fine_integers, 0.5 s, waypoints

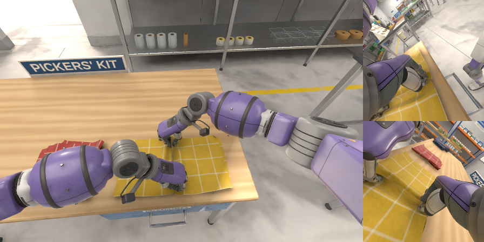R 457 8 817, 0 1 -100, -2 100 1, 0, tips 16 33 124, 21 48 125, 4 49 124, -12 47 121. L 299 3 816, -1 0 -100, -2 100 0, 0, tips 18 -48 120, 23 -60 126, 5 -54 125, -12 -51 122. Base. Head -5 52. Camera 123 -6 1382, 61 -5 -79, -9 -100 0
45747,804,81657,257,-31380,-125,8,1586,3299,12426,2117,4751,12473,400,4863,12446,-1234,4663,12150,29860,285,81600,347,-31341,5,0,1846,-4830,12002,2312,-6018,12617,466,-5384,12467,-1243,-5086,12202,0,0,0,-859,9078

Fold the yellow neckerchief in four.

45850,700,85817,259,-31376,-84,0,2086,7399,10326,1788,2487,11210,517,3765,11834,-1225,4731,12158,29738,345,85764,218,-31399,-67,0,2037,-7340,10522,1918,-3373,11394,471,-4287,11968,-1232,-5126,12169,1,12,0,-888,9065
